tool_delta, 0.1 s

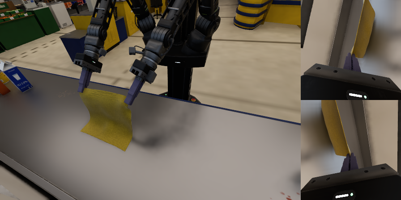R -333 341 473, -30 66 -68, -28 -75 -60, 2. L -114 339 377, -53 64 -56, 26 75 61, 2. Camera 1329, -7 67 74, 100 10 0

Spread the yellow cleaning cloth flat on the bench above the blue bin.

R499455484500499499498 L504546484500498500498
